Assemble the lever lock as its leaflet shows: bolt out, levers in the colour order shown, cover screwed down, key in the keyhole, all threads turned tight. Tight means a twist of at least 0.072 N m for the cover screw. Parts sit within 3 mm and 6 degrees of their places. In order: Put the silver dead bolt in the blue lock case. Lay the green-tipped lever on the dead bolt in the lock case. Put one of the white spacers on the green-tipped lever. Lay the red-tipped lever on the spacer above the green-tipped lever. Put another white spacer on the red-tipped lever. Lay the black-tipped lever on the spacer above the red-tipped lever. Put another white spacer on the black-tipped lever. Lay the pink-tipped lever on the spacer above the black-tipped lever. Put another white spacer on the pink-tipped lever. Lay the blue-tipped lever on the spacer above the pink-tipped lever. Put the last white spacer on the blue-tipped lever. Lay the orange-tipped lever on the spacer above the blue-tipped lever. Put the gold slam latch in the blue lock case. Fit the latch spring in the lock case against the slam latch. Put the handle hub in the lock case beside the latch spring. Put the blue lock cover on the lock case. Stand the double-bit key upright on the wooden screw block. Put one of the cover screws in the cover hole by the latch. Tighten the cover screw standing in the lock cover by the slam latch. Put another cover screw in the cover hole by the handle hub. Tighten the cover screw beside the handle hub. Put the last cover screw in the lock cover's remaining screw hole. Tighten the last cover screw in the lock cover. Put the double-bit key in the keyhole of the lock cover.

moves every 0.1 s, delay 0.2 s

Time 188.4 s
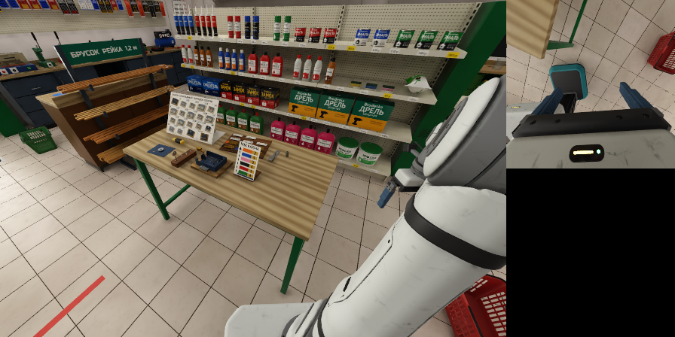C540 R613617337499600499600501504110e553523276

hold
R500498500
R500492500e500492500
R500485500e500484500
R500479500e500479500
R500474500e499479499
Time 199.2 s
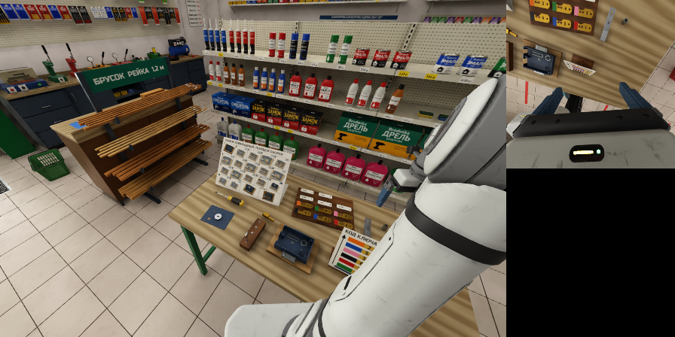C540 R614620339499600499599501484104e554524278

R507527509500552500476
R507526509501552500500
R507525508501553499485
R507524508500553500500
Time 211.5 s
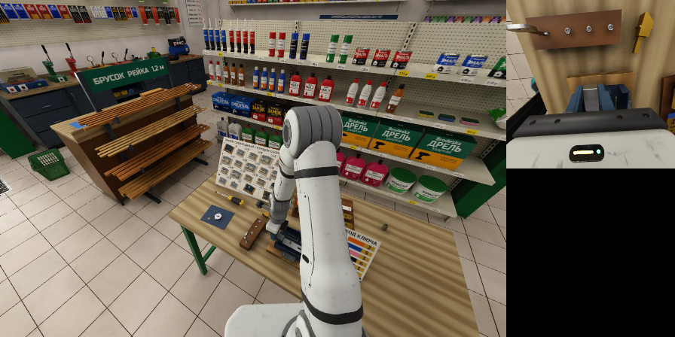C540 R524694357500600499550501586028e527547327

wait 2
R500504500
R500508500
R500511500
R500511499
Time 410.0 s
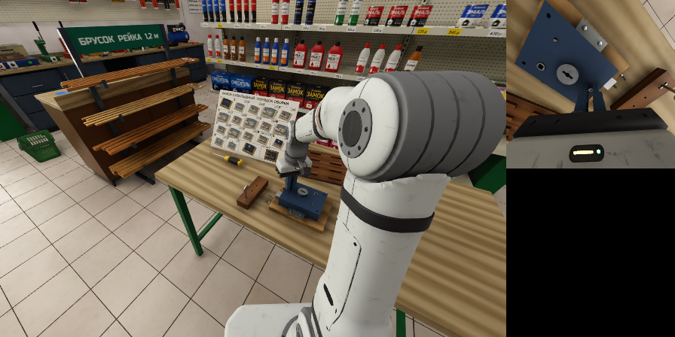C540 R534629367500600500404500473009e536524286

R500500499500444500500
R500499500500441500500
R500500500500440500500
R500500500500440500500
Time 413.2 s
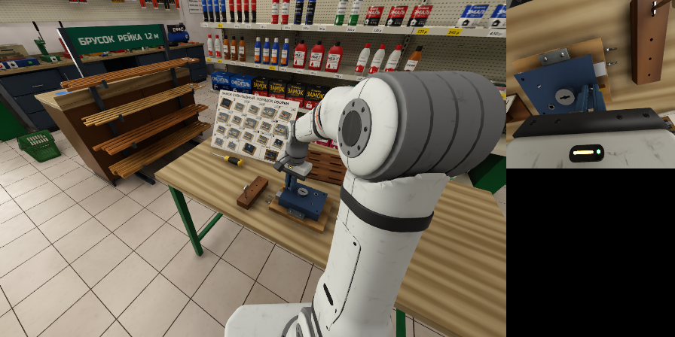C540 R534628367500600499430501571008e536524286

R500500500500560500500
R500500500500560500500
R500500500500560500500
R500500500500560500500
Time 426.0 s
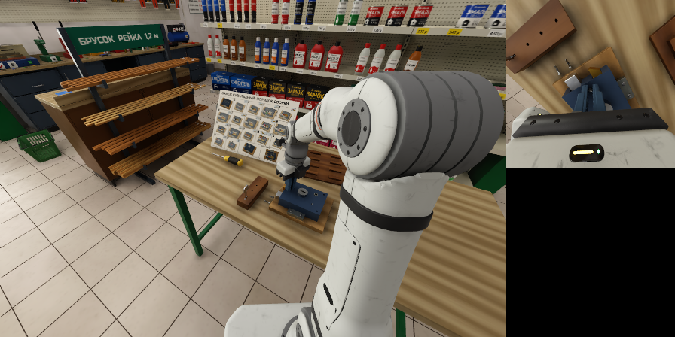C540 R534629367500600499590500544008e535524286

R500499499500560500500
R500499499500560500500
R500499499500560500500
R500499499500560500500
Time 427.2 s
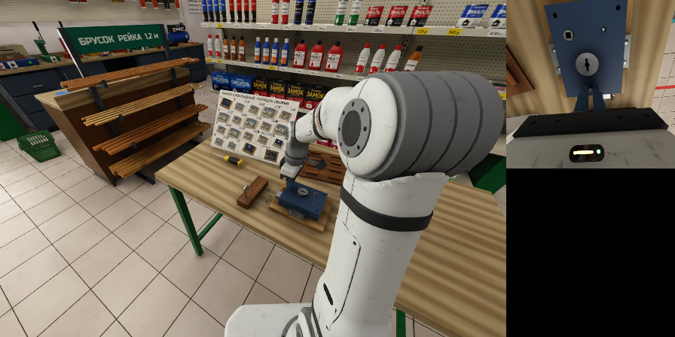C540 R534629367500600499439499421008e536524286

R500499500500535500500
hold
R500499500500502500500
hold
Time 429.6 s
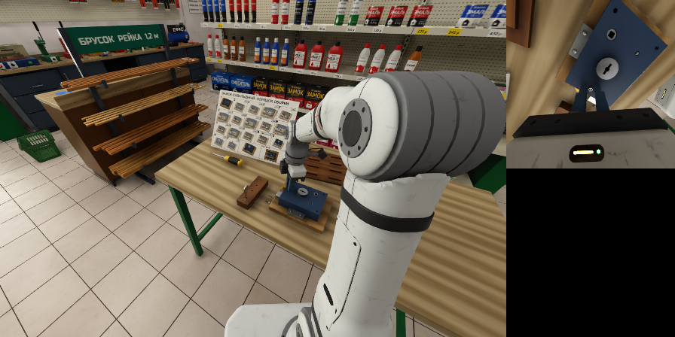C540 R534629367500600499523500403015e536524286

R500500500500446499500
R500500500500446499500
R500499500500446500500
R500499500500445500500
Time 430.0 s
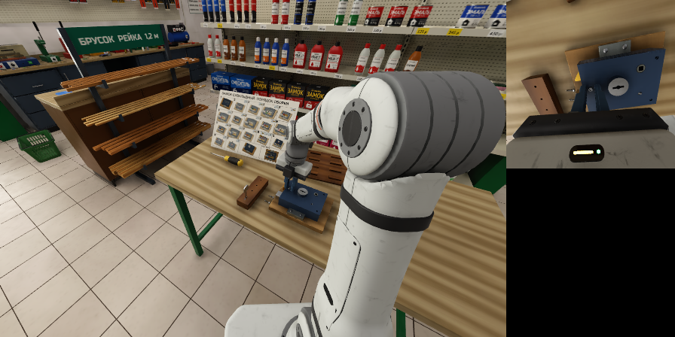C540 R534629367500600499587500450015e535524286

R500500500500445500500
R500500500500446500500
R500500500500450500485
R500500500500469500500
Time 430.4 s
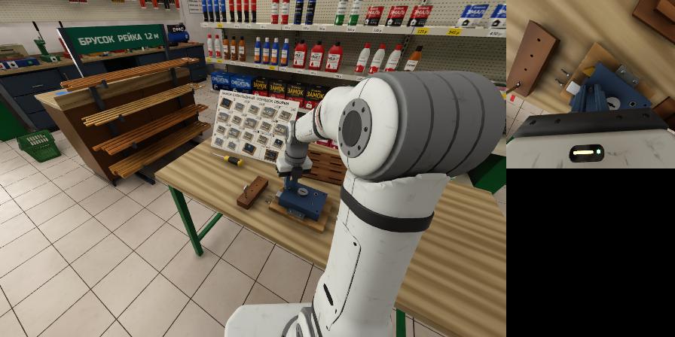C540 R534629367500600500596500529015e536524286

R500500500500493500500
R500500500500519500500
R500500500500538500500
R500500500500546500500
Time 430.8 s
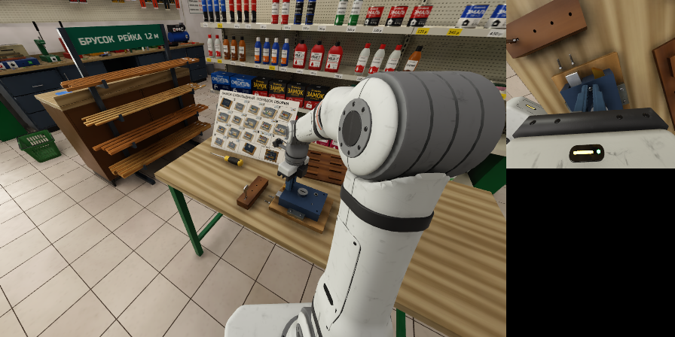C540 R534629367499600499573501568008e536524286

R500500500500548500500
R500500500500549500500
R500500500500549500500
R500500500500549500500
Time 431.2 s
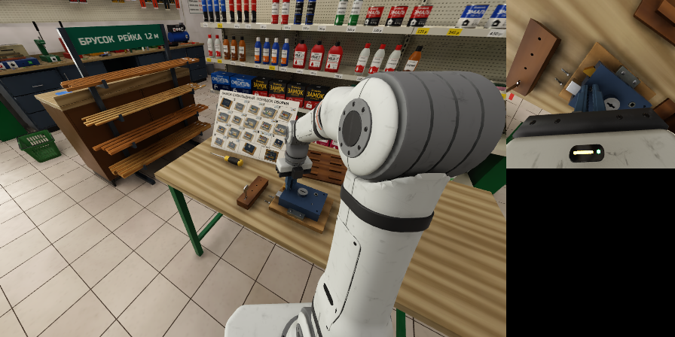C540 R534629367500600500599500512007e536524286

R500500500500549500500
R500500500500549500500
R500500500500549500500
R500499500500549500500
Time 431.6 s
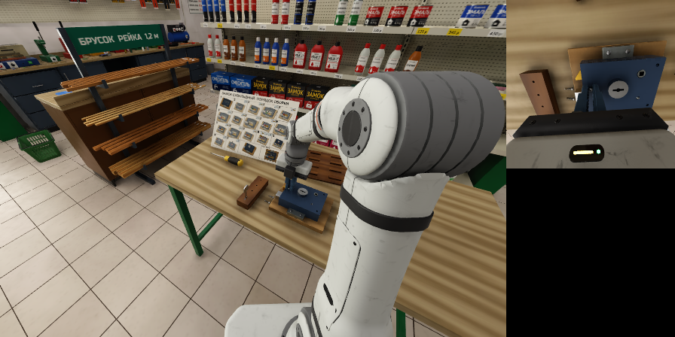C540 R534629367500600499582499442007e535524286

R500499500500548500500
R500499500500548500500
R500499500501549500500
R500499500501549500500
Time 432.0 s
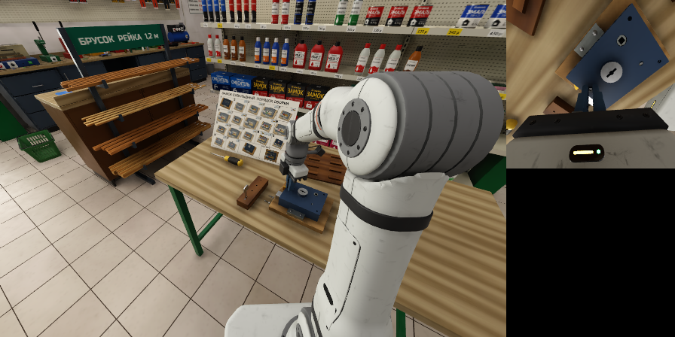C540 R534629367500600499523499403007e535524286

R500499500501549500500
R500499500500549501500
R500499500500549501500
R500499500500549500500
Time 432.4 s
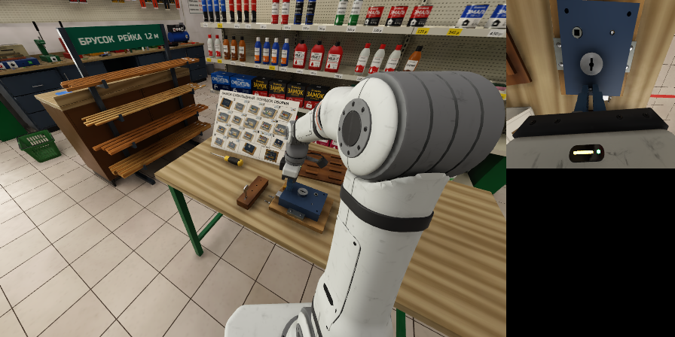C540 R534629367500600499452500412008e535524286

R500499500500546499500
R500500501500529500500
hold
hold
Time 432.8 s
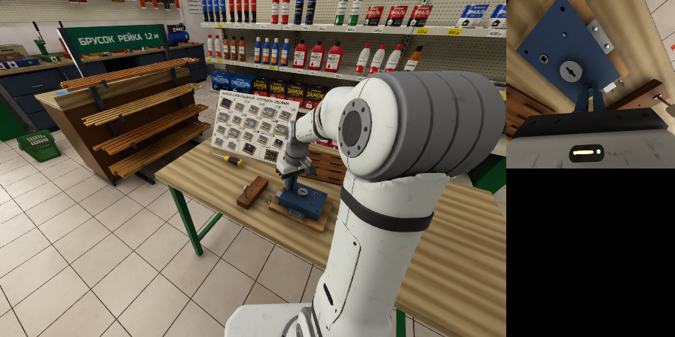C540 R534629367500600499406500465008e536524286

hold
R500500500501500500510
R500500500501500500508
hold
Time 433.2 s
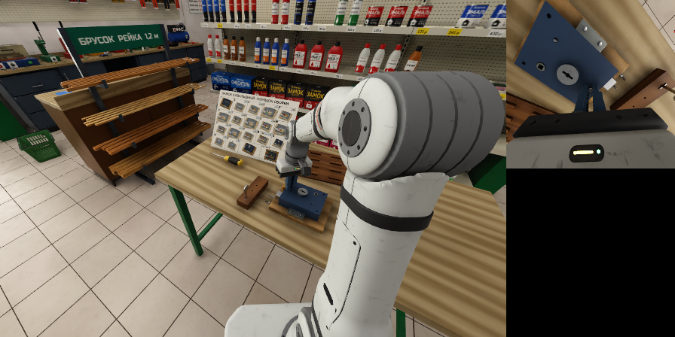C540 R534629367500600499404499473007e536524286

hold
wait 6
R499488500500498500500
R499478500500493500500
R497483500500475499500
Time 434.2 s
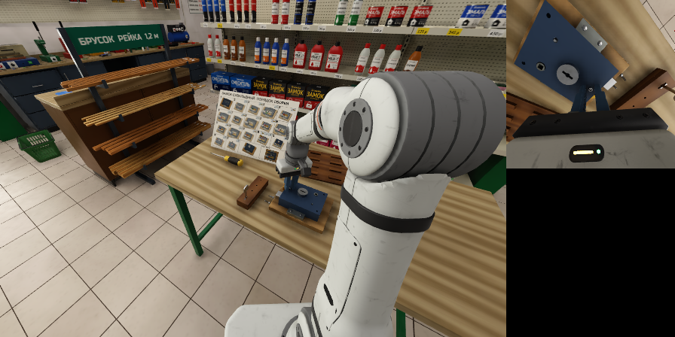C540 R534629367500600500404500473015e536524286

R494496501500457499500
R492502502499449500500
R493501501499448500503
R494501501500448500500
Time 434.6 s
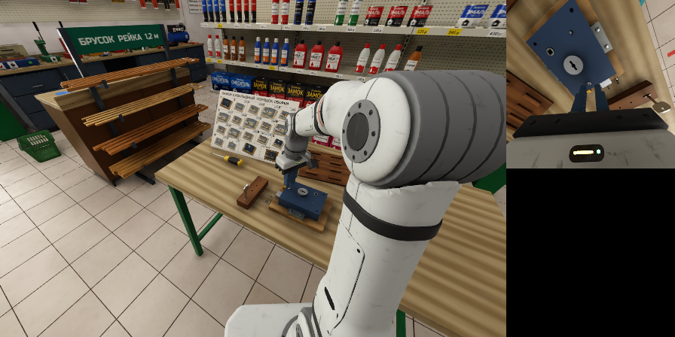C540 R532623367500600500419500441015e535523283

R493502501500448500500
R493502501500448500500
R494501501500447500500
R494501500500447500500
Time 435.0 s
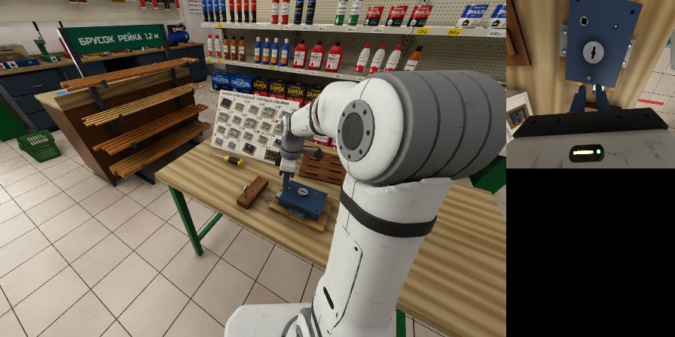C540 R529624368500600499483499401018e534524285

R494501500500448500500
R495501500500448500500
R495501501500448500500
R495501501500448500500
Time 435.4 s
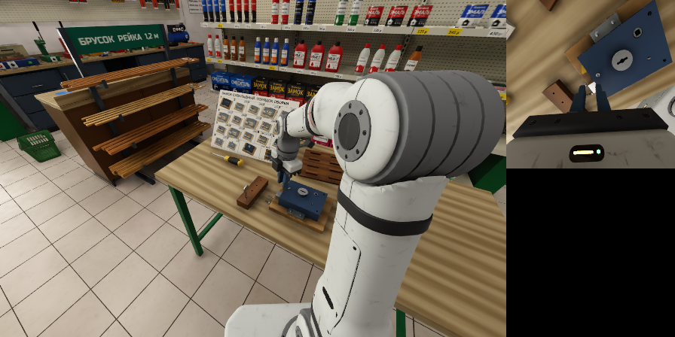C540 R527624368500600500558500418018e534524285

R496501500500447500500
R497501500500447499500
R497501500500448499500
R496501501500448500500
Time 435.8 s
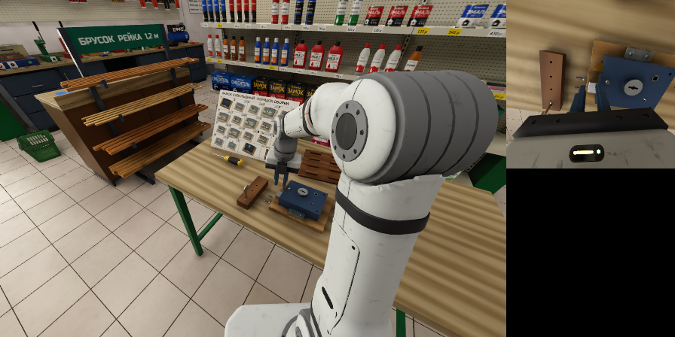C540 R525625368500600500599500483018e533524285

R495501501500448500500
R491502501500452500500
R488504501500460499500
R490512501500476500500
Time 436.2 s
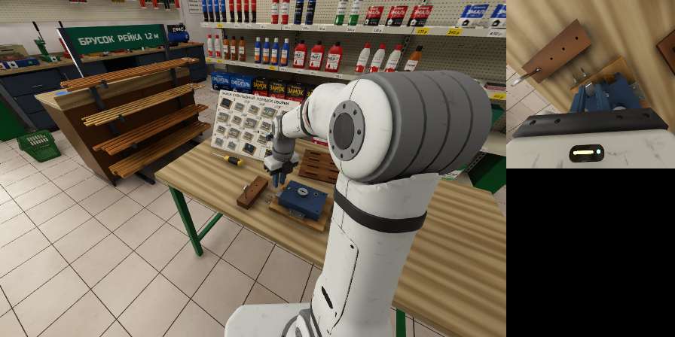C540 R523625368500600500582500557018e533524286

R493519501
R497517501500499500500
R499511500
R500506499
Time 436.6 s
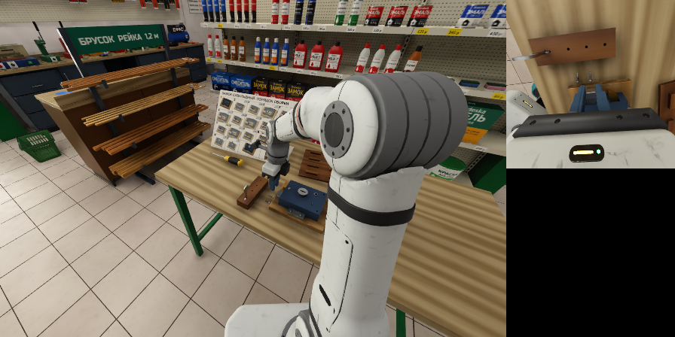C540 R519630369500600499554501584018e531525289

R500504500
R500502500
hold
hold
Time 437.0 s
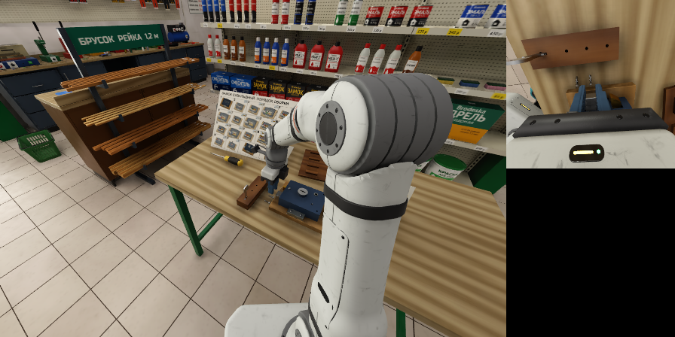C540 R518634369500600500554500584018e531526291

hold
hold
R500507500500501500500
R501515500
R501518500500501500500
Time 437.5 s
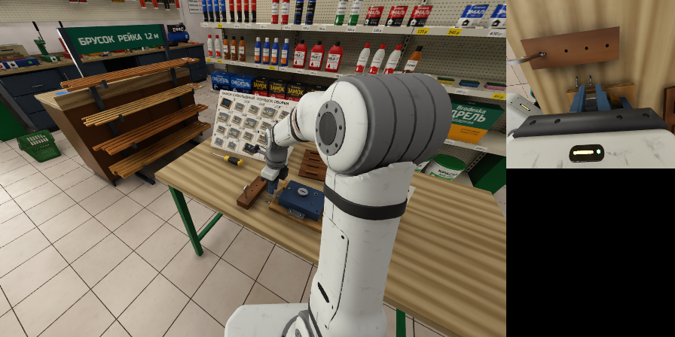C540 R519634369500600500555500584018e531526291

R500516499
R500513499
R500510500
R500506501
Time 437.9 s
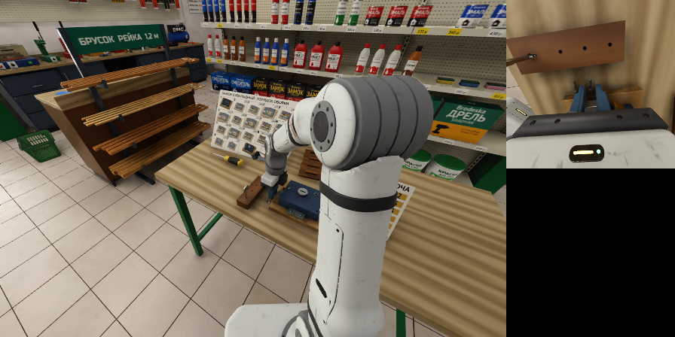C540 R519641369500600500556500583018e530527294

hold
hold
R500500499500500500482
hold
hold
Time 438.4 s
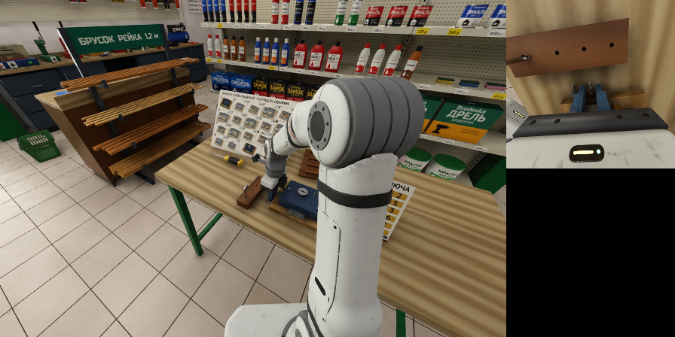C540 R519644369500600500556500583018e530528296

hold
hold
hold
hold
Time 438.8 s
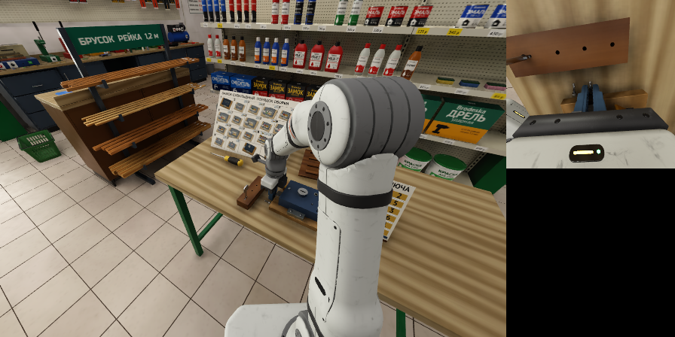C540 R519644369500600500556500583008e530528296

hold
R500489500
R500478501
R501470504500499500500
R501470512500497500500
R503480533500491500500
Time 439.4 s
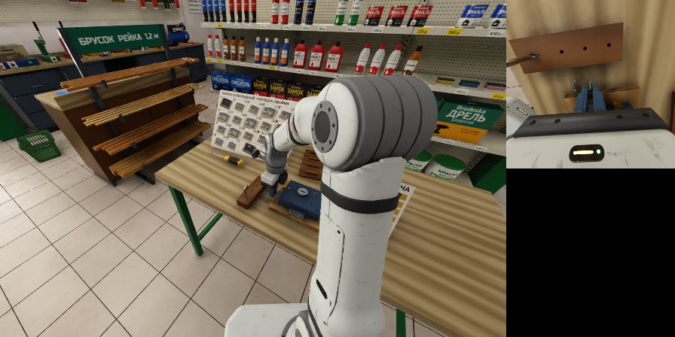C540 R519638369500600500555500583008e530527294

R505492552500486500500
R506500562500482500500
R506502559501481500500
R505508548501487500500
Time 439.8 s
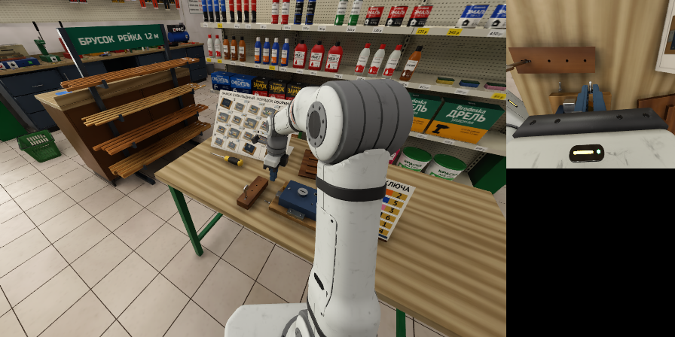C540 R520630385500600499542501591008e531529300

R504515535501494500500
R502521519
R500524507
R500520502
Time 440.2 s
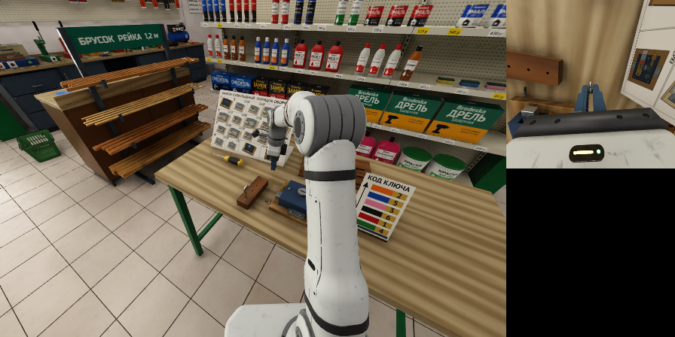C540 R522635404500600500527501596008e530539317

R500514501
R500508500
R500505499
R500502499
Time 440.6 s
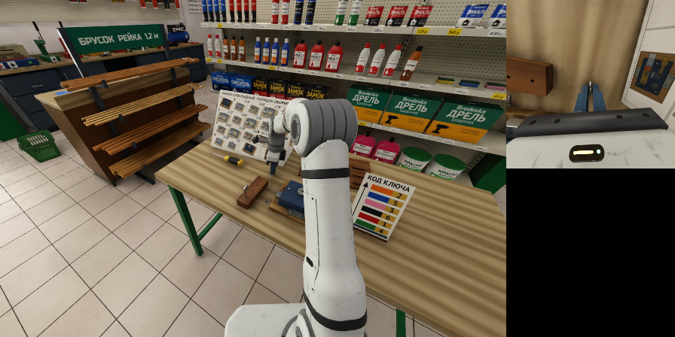C540 R522643405500600500527500596008e530542321

hold
R500500500
hold
R500500500500500500513
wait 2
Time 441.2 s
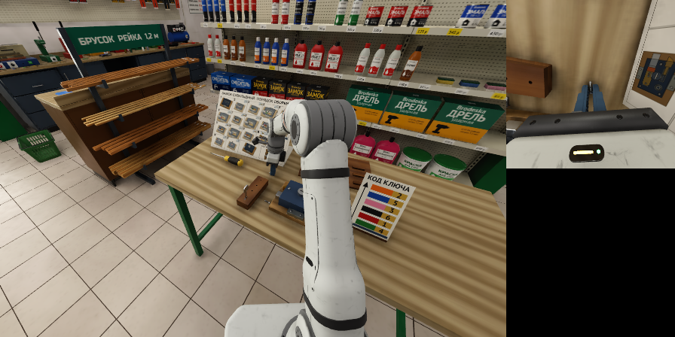C540 R522644405500600500527500596008e530543322

hold
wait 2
R500489500
R501478499
R503475498
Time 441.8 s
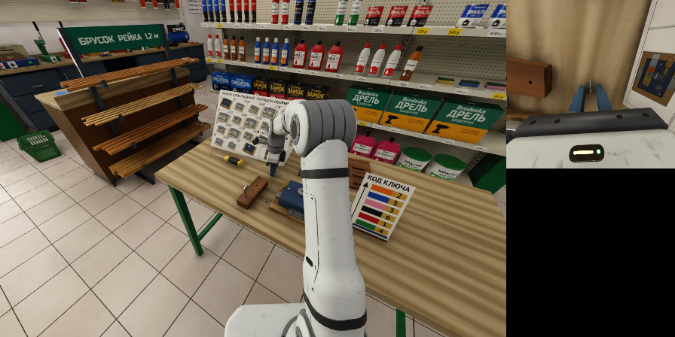C540 R522644405500600500527500596021e530543322

R504480499
R503491500
R501502499
R500507500
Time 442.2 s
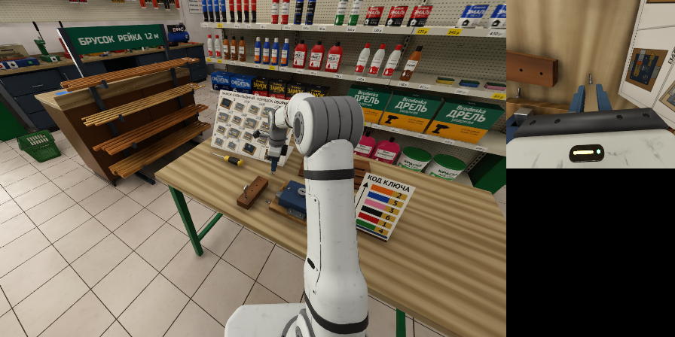C540 R523635404500600500527500596021e531540319

R500505500
hold
hold
hold
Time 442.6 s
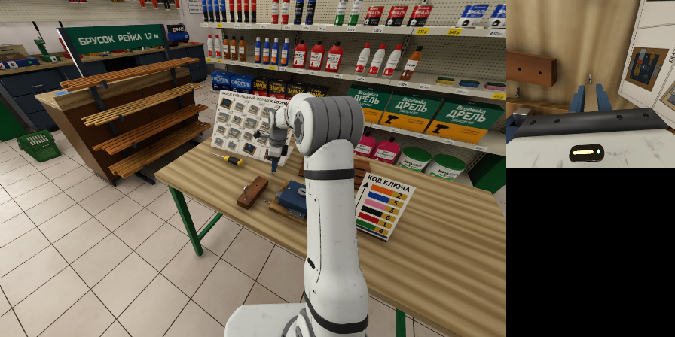C540 R523636404500600500527500596021e531540319

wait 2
R499501500502500507500
R498502500504501514500
R499501500505501517500
R498500501505501517500
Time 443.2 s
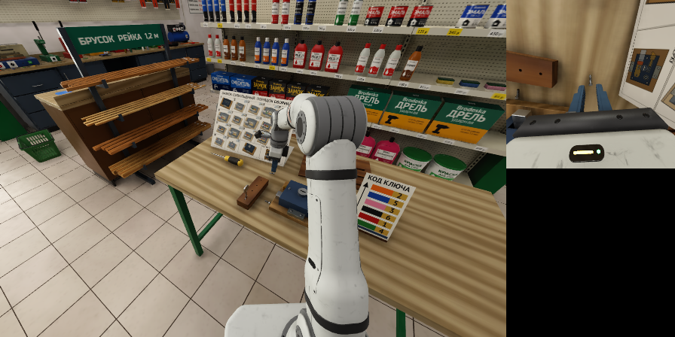C540 R523637404493600502527500596021e532540318

R498500501505501517500
R499500501505501517500
R499500500505500518500
R498501500505500518500
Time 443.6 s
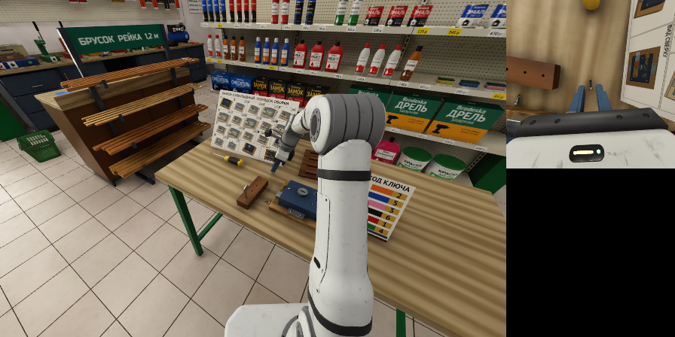C540 R522637405468594510528500596021e537539317

R499504500505501516500
R499508500504501513500
R500511500503500508500
R500512500501500503500
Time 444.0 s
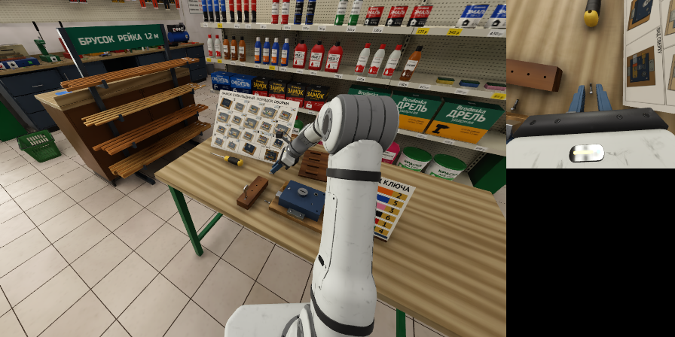C540 R521638405446583517529500596021e543539317

R499508500
hold
R500501500
R500500500500500500479
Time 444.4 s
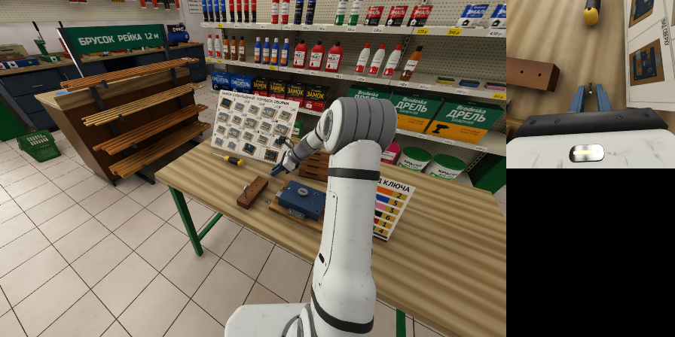C540 R521642405442580518529500596021e544541319

hold
hold
hold
hold
hold
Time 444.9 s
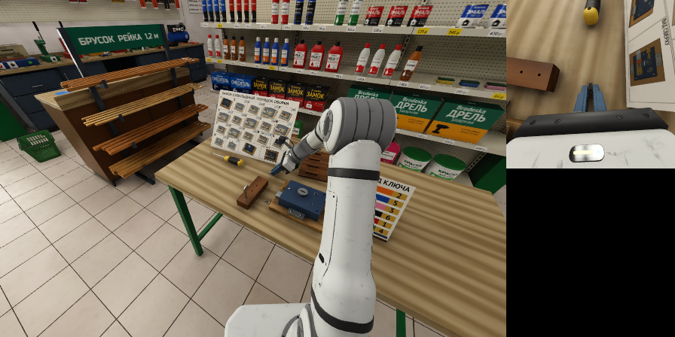C540 R521642405442580518529500596009e544541320

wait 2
R500488499
R500475499
R501467499
R502465498499500499500
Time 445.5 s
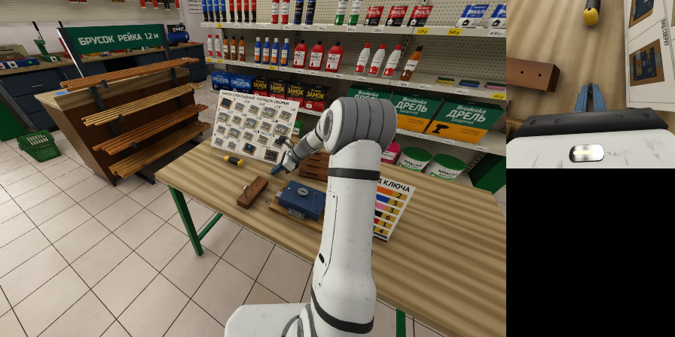C540 R521641405442580518530500596008e544540318

R507465492497500495500
R513468485494501489500
R520481478491502483500
R523494474488502479500
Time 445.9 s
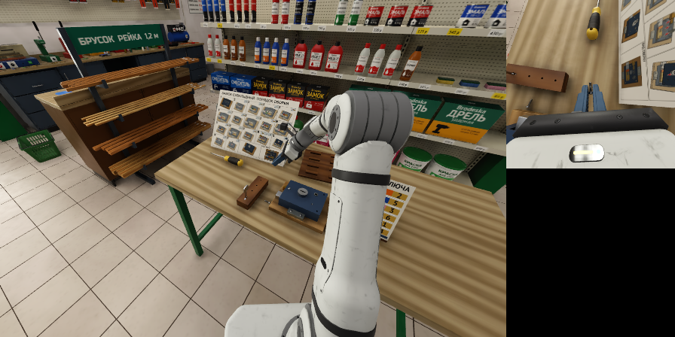C540 R523626403445582516530501595008e543535311

R525499473487503477500
R526499473488503476500
R526498473488503476500
R525498474488503475500
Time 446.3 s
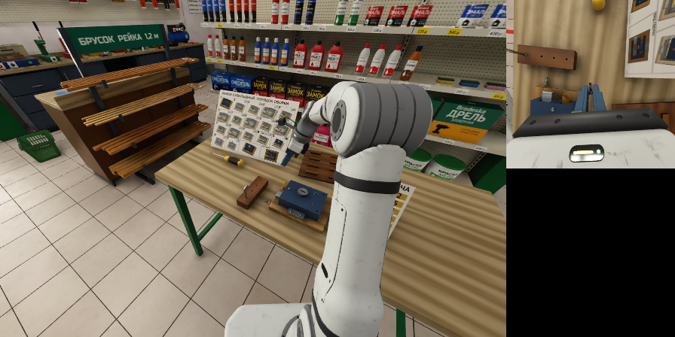C540 R532621393471596504534506594008e541531304

R524498475488503475500
R523498475488503475500
R523497476489503475500
R522496478490502475500
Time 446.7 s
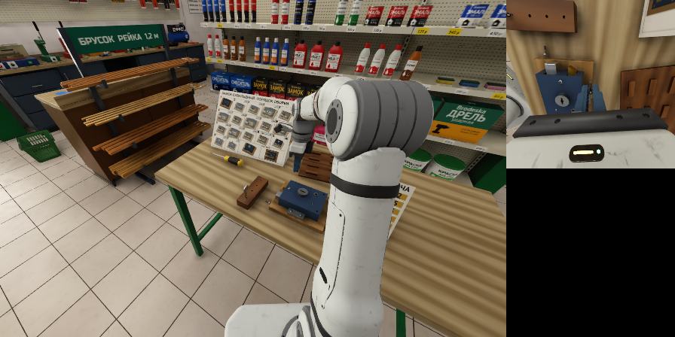C540 R543620382506599488541508591008e537530301

R521495478490502475500
R521495478490503475500
R522495477490502476500
R522495476491502479500
